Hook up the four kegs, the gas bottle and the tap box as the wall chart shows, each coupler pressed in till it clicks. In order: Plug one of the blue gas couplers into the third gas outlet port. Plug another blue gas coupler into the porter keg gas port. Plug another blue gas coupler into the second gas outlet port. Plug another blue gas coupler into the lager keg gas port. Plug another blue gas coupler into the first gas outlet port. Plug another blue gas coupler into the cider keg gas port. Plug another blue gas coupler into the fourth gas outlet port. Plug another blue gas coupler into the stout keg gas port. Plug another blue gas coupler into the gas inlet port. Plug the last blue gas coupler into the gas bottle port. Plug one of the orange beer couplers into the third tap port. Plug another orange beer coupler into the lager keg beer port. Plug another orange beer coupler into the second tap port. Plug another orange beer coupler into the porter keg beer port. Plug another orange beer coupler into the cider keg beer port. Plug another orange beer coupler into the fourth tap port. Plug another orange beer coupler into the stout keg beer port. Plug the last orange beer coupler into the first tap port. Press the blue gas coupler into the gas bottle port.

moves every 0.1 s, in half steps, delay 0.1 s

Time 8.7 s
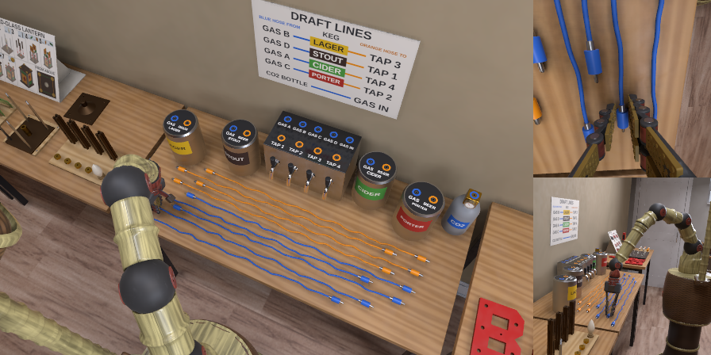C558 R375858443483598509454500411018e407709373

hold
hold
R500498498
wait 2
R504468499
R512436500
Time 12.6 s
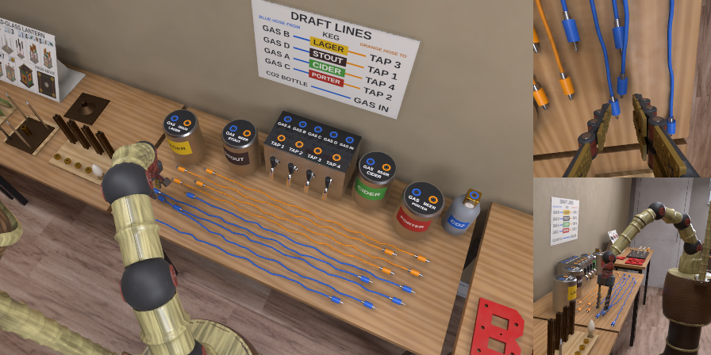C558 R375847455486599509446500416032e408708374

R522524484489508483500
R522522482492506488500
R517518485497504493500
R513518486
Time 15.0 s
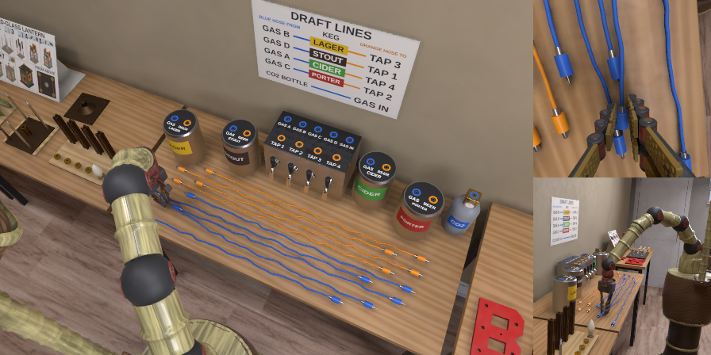C558 R381857450499600501441500420016e405714377

hold
hold
hold
R507464497
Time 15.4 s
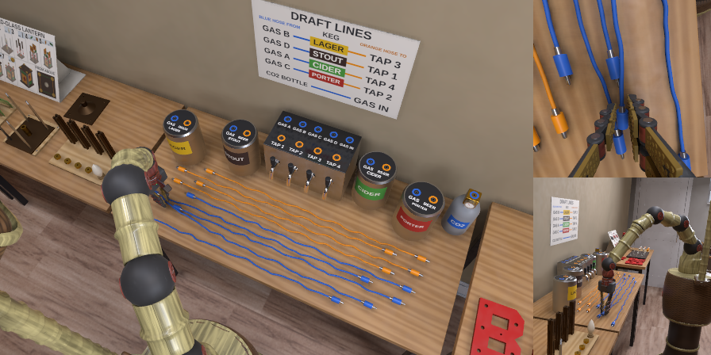C558 R381857450499600501441500420016e405714377

R515428499
R533392501498500498500
R553382501495500495500
R573378505492498490500
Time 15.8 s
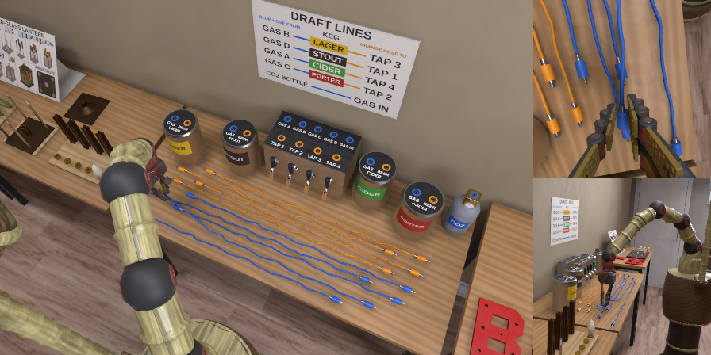C558 R385842450500600501441501419016e408706373

R587384505487494483500
R600392508484488478500
R608398512483482474500
R616406513481478472500
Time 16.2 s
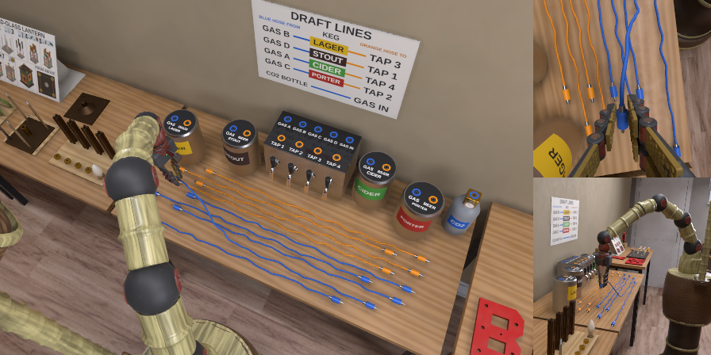C558 R404819452511599493446500416016e415695369

R620412514482476468500
R625418515485472464500
R629420518486468460500
R631426521486464458500
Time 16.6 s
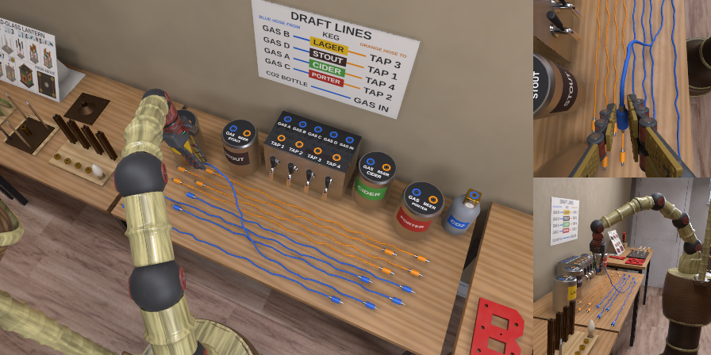C558 R429801456534593486463500407016e420693370

R632430523488462457500
R633436527491460455500
R634438532495458452500
R636446534500456451500
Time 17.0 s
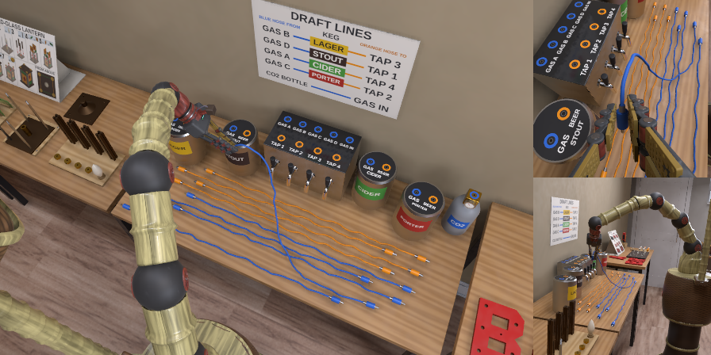C558 R456788462563577492490499401016e424692370

R637452538502454449500
R636456542506452450500
R636464546510450451500
R631476549514446454500
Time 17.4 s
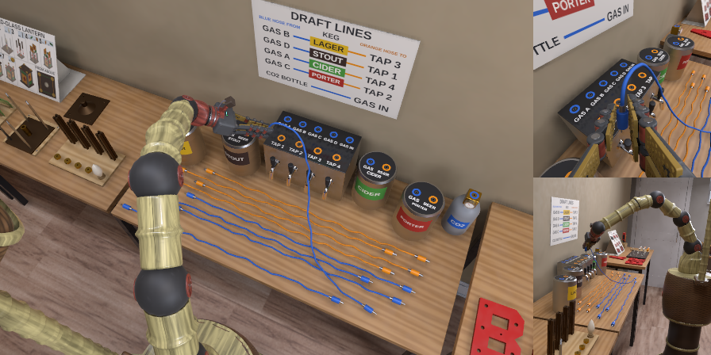C558 R489778472585548522526499403016e433689366

R626488552517446457500
R621506557520446463500
R614526560518448471500
R595556554512458482500
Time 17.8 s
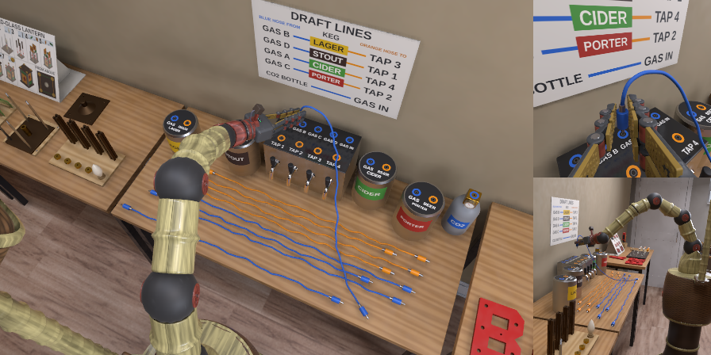C558 R511778483581523553555498417016e443692366

R573580543506470493500
R541582527502484498500
R518568510500492500500
R504538501
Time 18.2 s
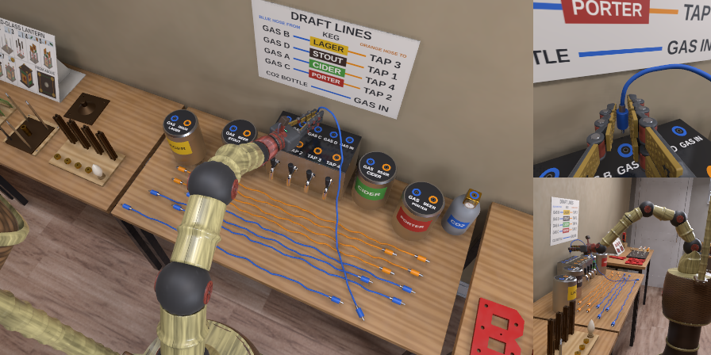C558 R525794492572517568569498428016e456706372

R501512496
Re495544483
R503498496
hold
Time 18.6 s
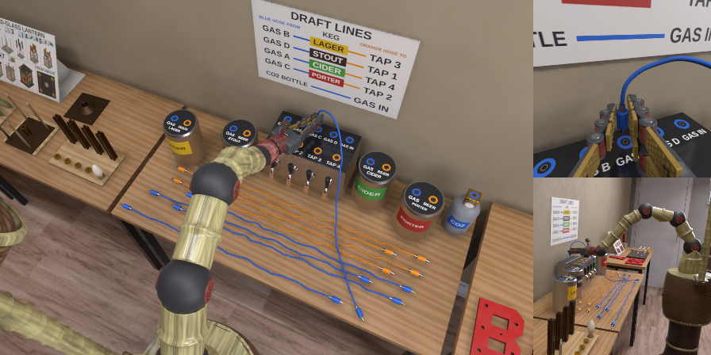C558 R525797491571517568570498428016e457709373

hold
hold
R500498498
hold
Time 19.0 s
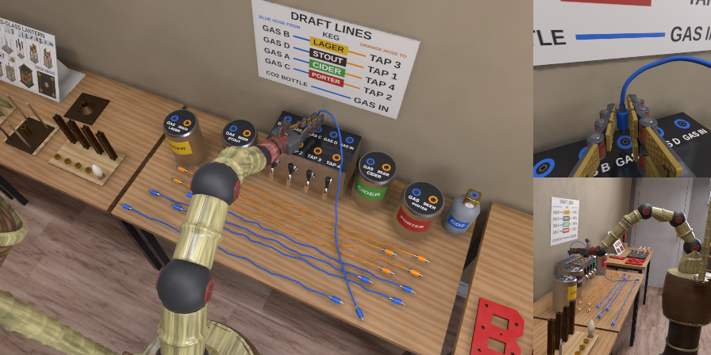C558 R525798492571518568570498428016e457709373

hold
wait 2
R504502493
R506508491500502502500
R506512493
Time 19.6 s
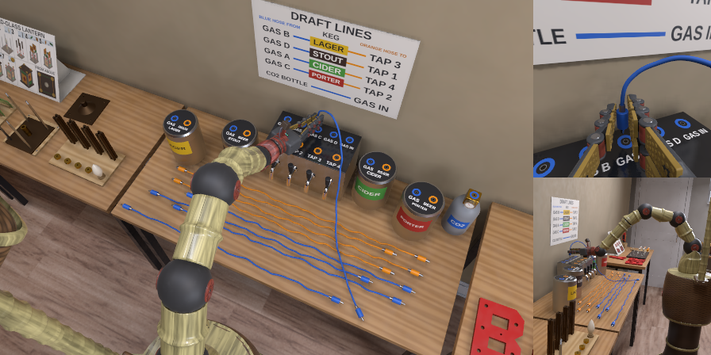C558 R525798492571518568570498428016e457710374

R505512495500500502500
R503512495
R501512496
R499514496
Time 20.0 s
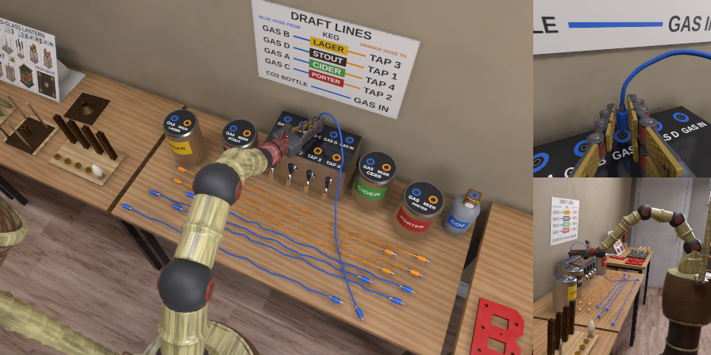C558 R526802491571519568569499428016e458711374

R499516496
R499520494498500502500
R500526492
R498532491495500503500
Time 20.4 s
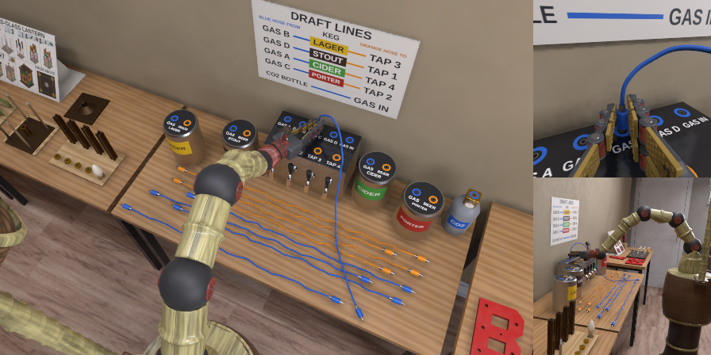C558 R526805491571518568569499428016e458714376

R496538489493500505500
hold
R498526491
R499512494497500504500
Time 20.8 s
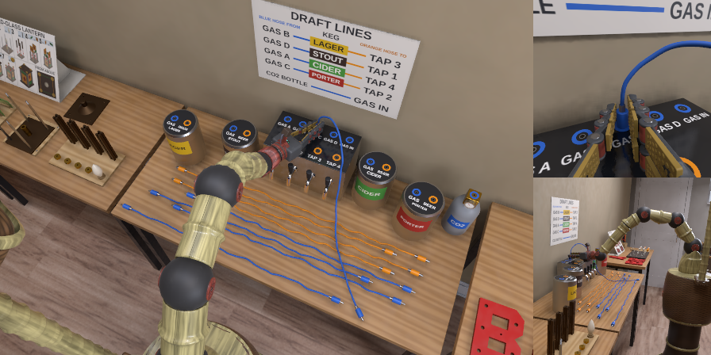C558 R525806491571518568569498428017e458715376

R503500496500500502500
R503496496
R503496496500500500500
hold
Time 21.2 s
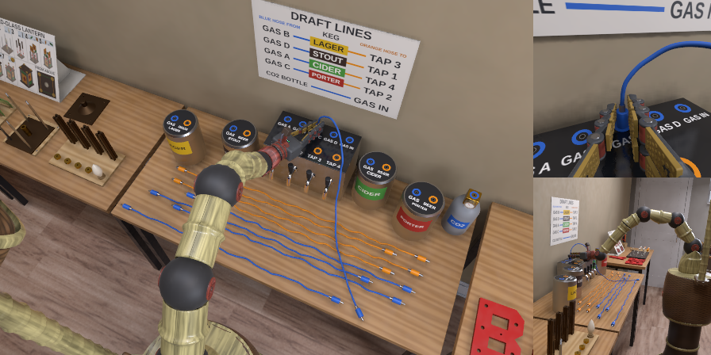C558 R526806491571519568569498428016e458715376

hold
R501496496500500500512
hold
hold
hold
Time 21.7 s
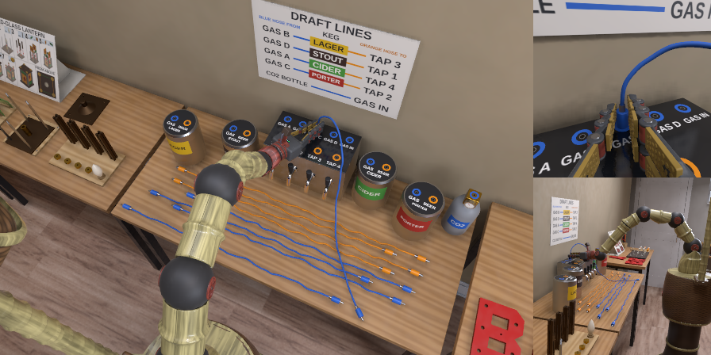C558 R526806491571519568569498428016e458714376

hold
hold
hold
hold
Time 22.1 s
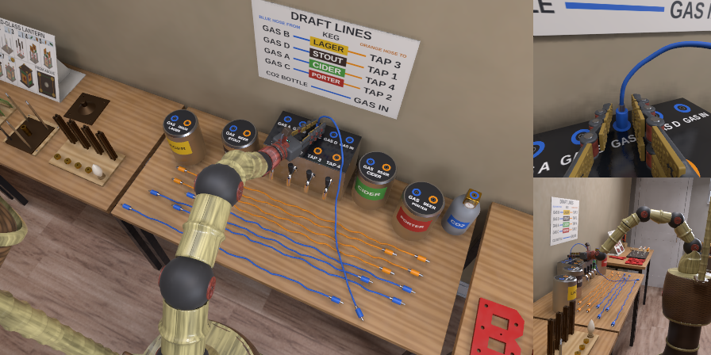C558 R526806491571519568569498428029e458714376

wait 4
R501494496
hold
hold
hold
R483488474500500502503
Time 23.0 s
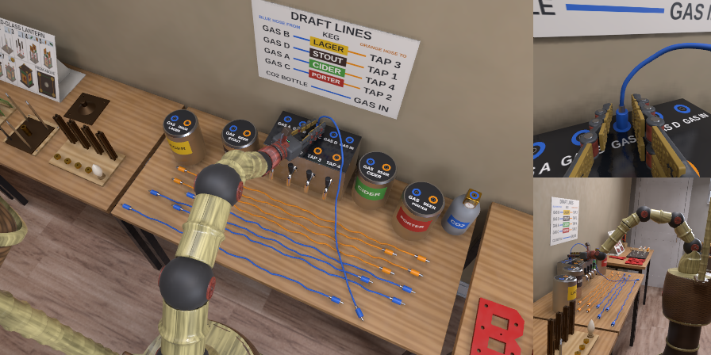C558 R526806491571519568569498428029e458714376

R463476454499504504500
R457466438494524509500
R464466436489544516500
R472470439485558523500
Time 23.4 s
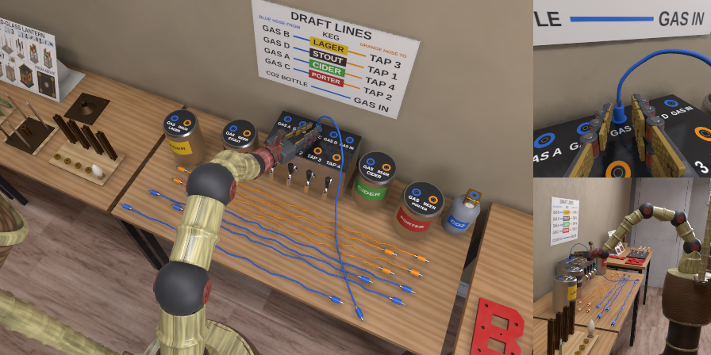C558 R519801481577524559561499421029e450704372

R482478439487564526500
R486482440490568529500
R489482434494574531500
R490480429497580534500
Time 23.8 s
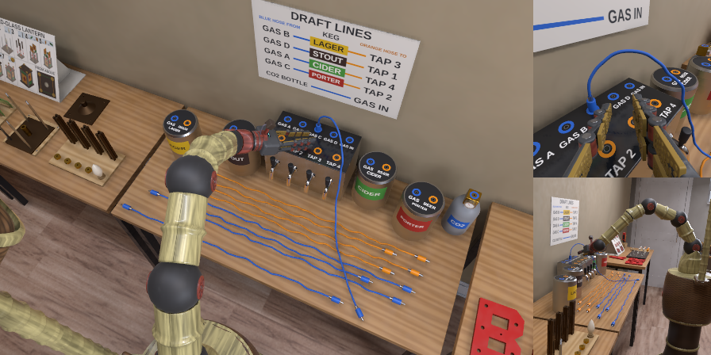C558 R516797470588540524527499404032e445701374

R493484425501584535500
R495486425505584534500
R498486428512584533500
R501486427516584530500
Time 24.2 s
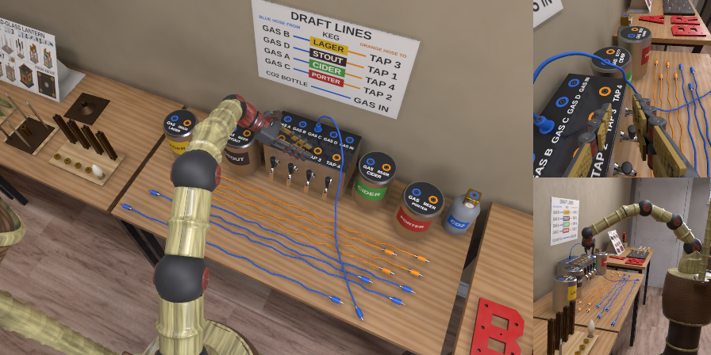C558 R514794456576560476469500405032e448705379

R505488425519584526500
R507490424522584523500
R509492426525586519500
R511492425527586516500
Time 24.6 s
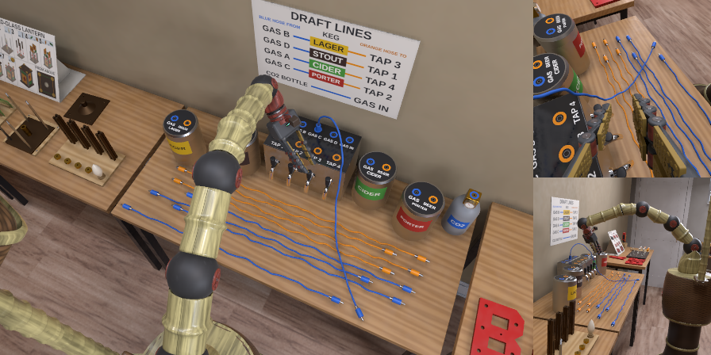C558 R514793441540577450421501439032e460706378

R513494425528584512500
R516494424529584508500
R518496424530586502500
R521498425529586498500
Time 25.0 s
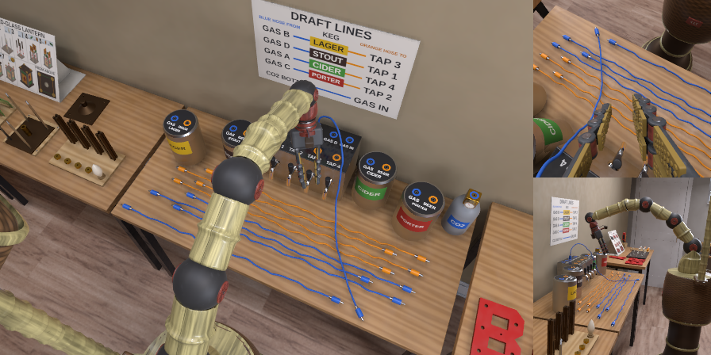C558 R517792426503589455400501495032e472696367

R524500423528586493500
R526502422525584489500
R529504420521584486500
R531508419520584484500
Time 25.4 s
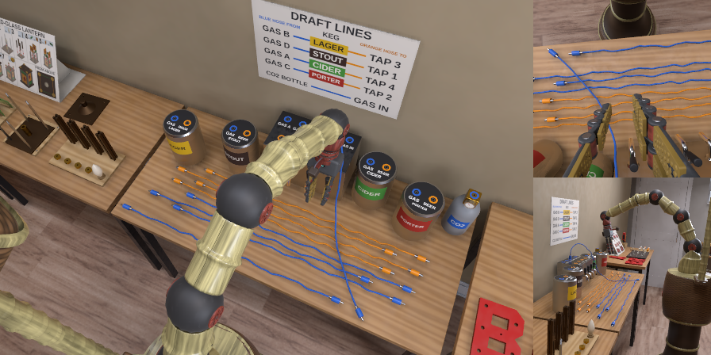C558 R522794410487597478416501555032e476682347

R533512417516584481500
R534514415513584478500
R534518411507584477500
R537522410502584478500
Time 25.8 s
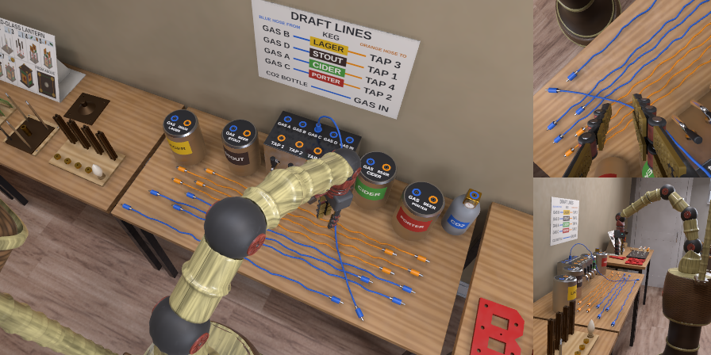C558 R529797393493600498464500593032e473672329

R541526408500584480500e498486469
R544532405496584481500
R545540401493586482500
R546550397493586486500
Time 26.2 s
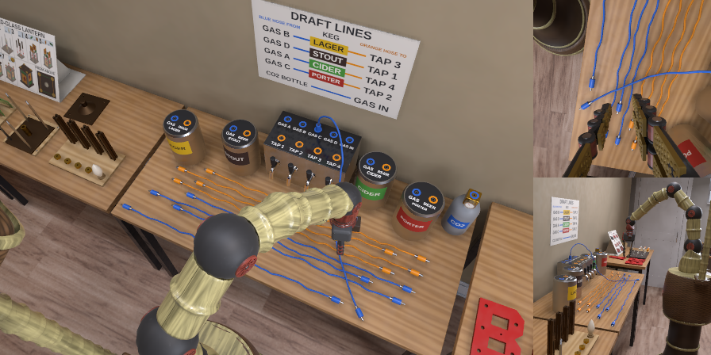C558 R537803374507600498525500597032e472669320

R548560395493584493500
R550572396495582497500
R548586404496574497500
R542596415496564497500
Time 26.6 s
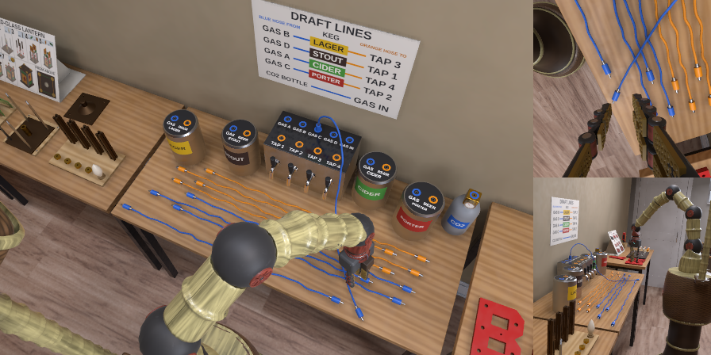C558 R548816352508599489577500564032e480674318

R532604433498546498500
R522602451498528498500
R512586472
R504566489498502498500
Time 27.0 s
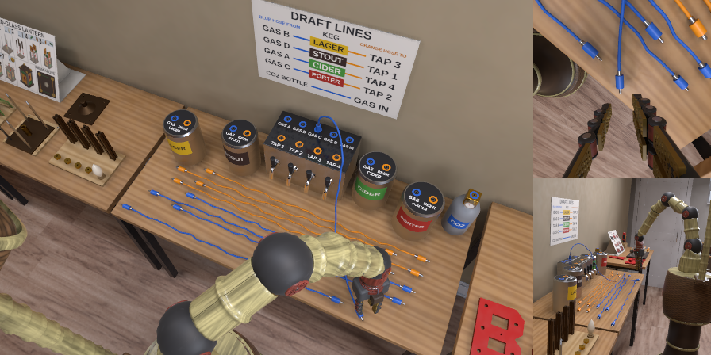C558 R555837338504599486595501532032e496686318

R501534496
hold
R498496500
hold
